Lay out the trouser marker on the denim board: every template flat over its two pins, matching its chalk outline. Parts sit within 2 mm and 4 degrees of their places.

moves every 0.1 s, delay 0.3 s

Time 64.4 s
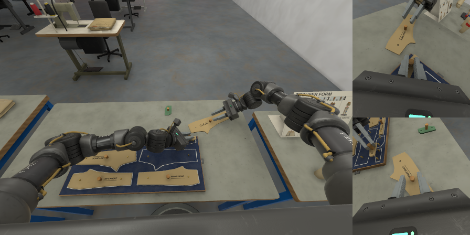C551 R551654373419559496495500600031e605584318 L519649339569557545554501416014e405609300

R497506500e499502500 L499508500
L500505500
hold
hold
R500500500500500501469
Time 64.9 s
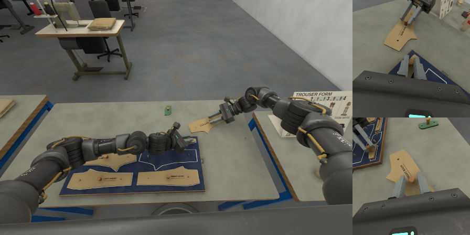C551 R548659373419559496495500600031e604585318 L519654339570556545554500416014e406611298

hold
R500500500500500500500
hold
hold
hold
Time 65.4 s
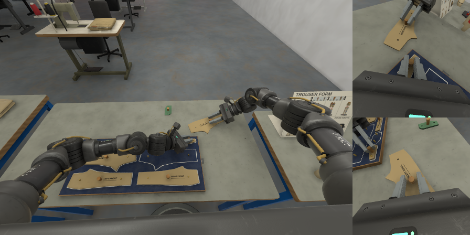C551 R548659373419558496495500600016e603585318 L519655339570556545554500416014e406611298

hold
hold
L500500500499500500517
hold
L500500500500500500500
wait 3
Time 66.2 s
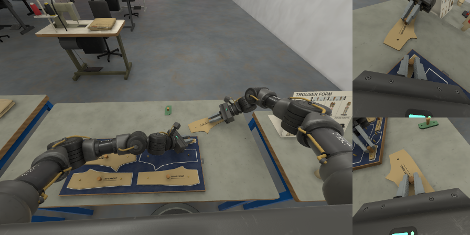C551 R548659373419559496495500600015e604585318 L519655339570556544554500416030e406611298

L499493501
L498482502500499500500
L495475509500497500500
L490476518500494500500
L483483531500490500500
L476490543500486500500
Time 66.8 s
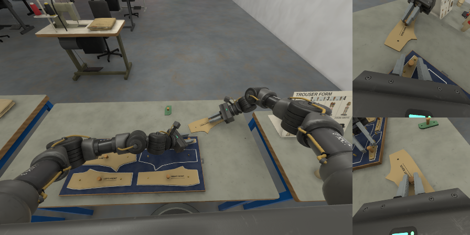C551 R548659373419559496495500600015e604585318 L518650340569556545555500416031e405609300

L471497550500484500500
L470499552500483500500
R499494499 L469500551500483500500
R498483498e518489494 L470500551500483500500
R493474493500502500500 L470502551500483500500
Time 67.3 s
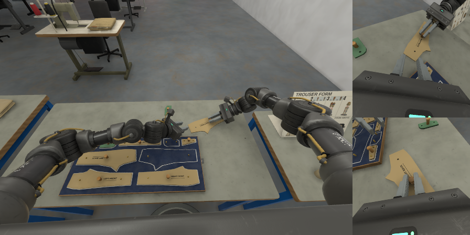C551 R548659373419559496495500600015e604585318 L508645358559556558570500429031e403605302

R485470486500503500500 L470504551500483500500
R476472477500505501500 L472508546500484501500
R467474470500506501500 L475512540500486501500
R461481464500507501500 L480514531500489500500
R458489461500508501500 L486514521501492500500
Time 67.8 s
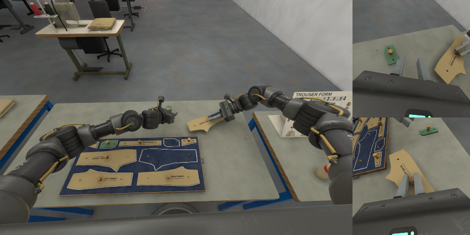C551 R544650369419559498498500600015e616583311 L493646383541556572587499451031e406603305

R458496461500508501500 L492510511
R458498462500508501500 L497505504
R457499462500508501500 L499501501500499500500
R458499462500508500500
R458500462500508500500
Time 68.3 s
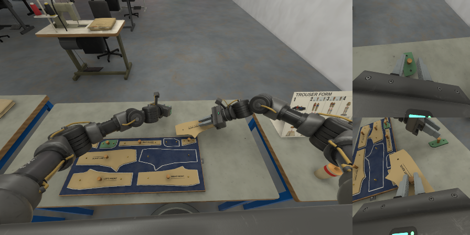C551 R526644352420559509511500599015e624592300 L486652395530556577593500464031e410604306

R459500463500508500500
R459500462500507501500
R459500462500507501500
R462502465500507500500
R467506470500507500500
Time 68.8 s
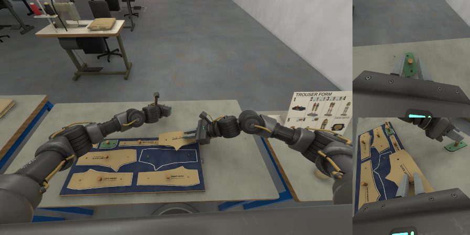C551 R506644334422559520525500597015e618603297 L486652395529556577594500465031e410604306

R475510477500505500500
R483512484500503500500
R491509491500502500500
R496505496
hold
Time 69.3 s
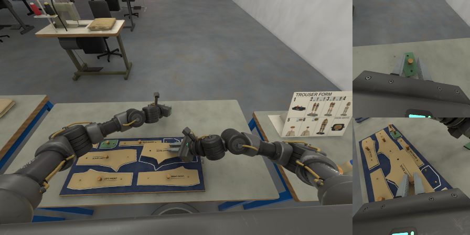C551 R490646319424558528534500594015e607616293 L486652395529556577594500465031e410604306

hold
hold
R500506500 L502507504
R500513500 L504513507500501500500
R500516500 L504516508
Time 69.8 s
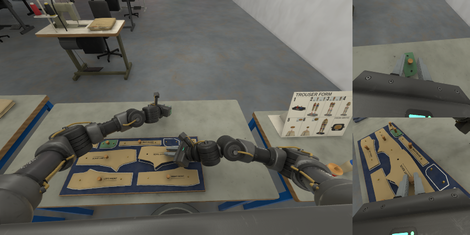C551 R488648318424558529536500593015e605617292 L486652395529556577594500465031e410604306

R500513500 L503514506
R500509499 L502510504
R500507500 L501506502
R500505500 L501502501
L500501500
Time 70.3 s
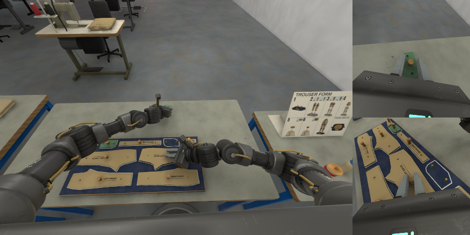C551 R488654318424558529536500593015e605620289 L487658398530556577593500464031e415605306

hold
L500500500500500500469
L500500500
hold
hold
hold
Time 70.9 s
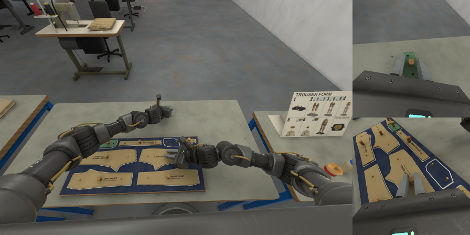C551 R488655318424558529536500593015e605620288 L487659398530556577593500464027e415605306

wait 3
R500501500500500500516 L500488499
L500477498500501500500
L501469494500505500500
L502472488500510500500
R500499500 L504474482500515500500
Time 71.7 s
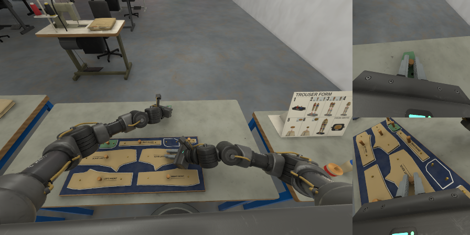C551 R488655318424558529536500593015e605621288 L487655398530556577593500463014e414604307

R500497499 L505479477500518500500
R501487499 L506486474500520500500
R502477499 L506495471499520500500
R506471498 L506499471499521500500
R511472496 L506500472499521500500
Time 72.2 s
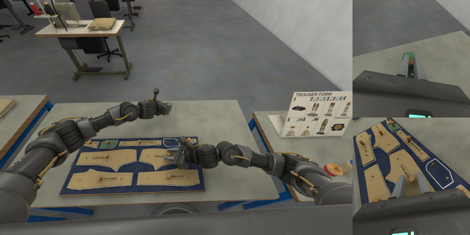C551 R488654317424558529536500593031e606620288 L489643389547556568582500443014e402598307

R517474494 L505500473500521500500
R520476492 L505500472500520500500
R520473492 L504500471500520500500
R517471493 L505500471500520499500
R512474496 L504500472500521500500
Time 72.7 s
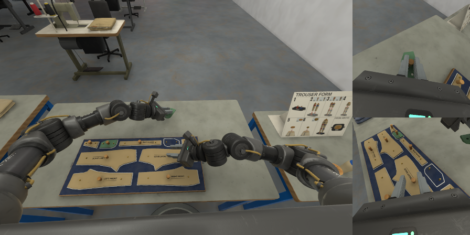C551 R494641315424558529536500593031e611612293 L492643375567557548558500419014e395594305

R507483497 L503500472500520500500
R504491499 L503500472500520500500
R502497499 L504500471499520500500
L503499471499521500500
L503500471500521500500
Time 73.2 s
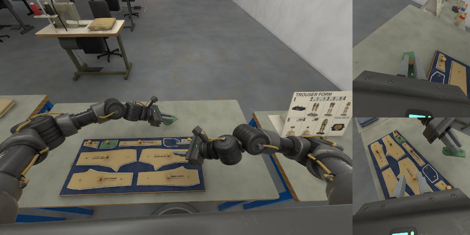C551 R500631313424558529536500593031e616604298 L494643361579556523528500404014e392591306

L502500472500520500500
L503501471500520500500
L502499471500520500500
L502500471500520500500
L501504475500518500500
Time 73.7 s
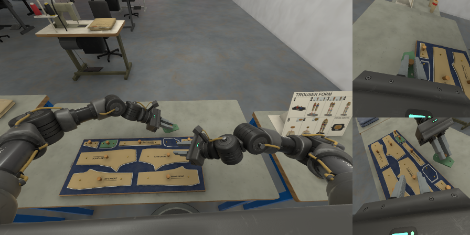C551 R500631313424558529536500593031e616604298 L495643348582556496495500400014e393586309

L501508479500515500500
L500511485500511500500
L500511490500507500500
L500507495500504500500
hold
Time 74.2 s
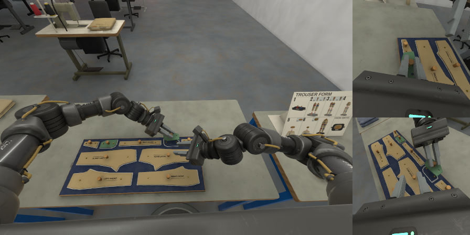C551 R500631313424558529536500593031e616604298 L496646336578556473468500405014e398583313

hold
L500507499499500501500
L500514499
L500515499
L500511500
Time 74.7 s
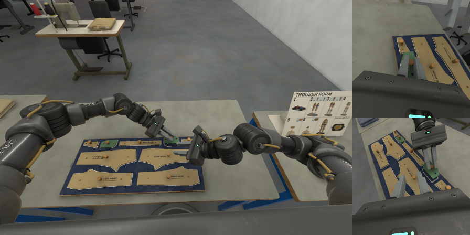C551 R500631313424558529536500593031e616604298 L496648335577556470464500407014e400583313

L500508500
L500507500
L500505500
L500504500
hold
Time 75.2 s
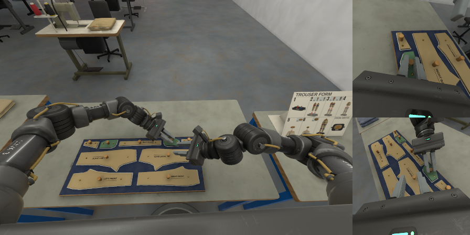C551 R500631313424558529536500593031e616604298 L496654335577557470464499407014e402586313

L500501500
hold
hold
L500501500500499500517
hold
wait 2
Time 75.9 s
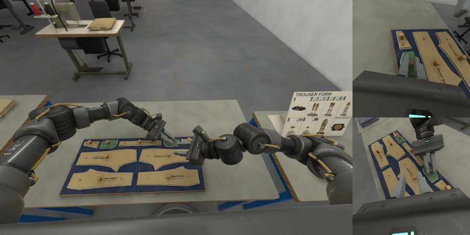C551 R500631313424558529536500593031e616604298 L496655335577556470465499406014e402587313

hold
hold
L499493500
L499482500
L496473502
L492471503
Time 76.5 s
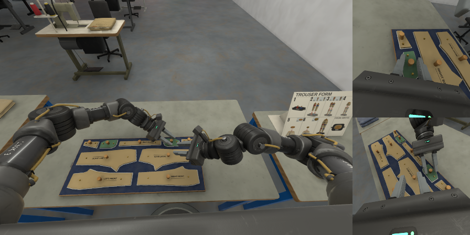C551 R500631313424558529536500593031e616604298 L496655335577557471465499406031e402587313

L486472505
L480475507
L479475508
L481471507
L486472505501501500500
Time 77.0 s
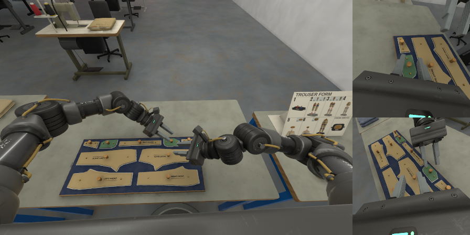C551 R500631313424558529536500593031e616604298 L492643336577557471465499406031e395579313

L490478504
L495487502
hold
hold
L500500500
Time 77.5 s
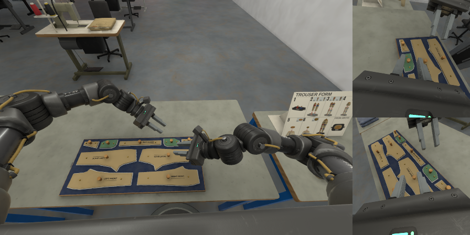C551 R500631313424558529536500593031e616604298 L484631339577557471465500406031e390572312

hold
hold
hold
hold
hold
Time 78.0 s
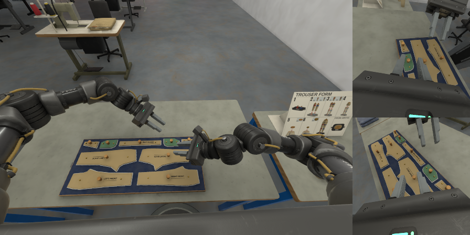C551 R500631313424558529536500593031e616604298 L484630339577557471465500406031e390571312

hold
hold
hold
hold
hold
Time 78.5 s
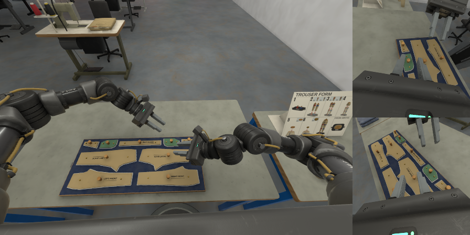C551 R500631313424558529536500593031e616604298 L484630339577557471465500406031e390571312

done
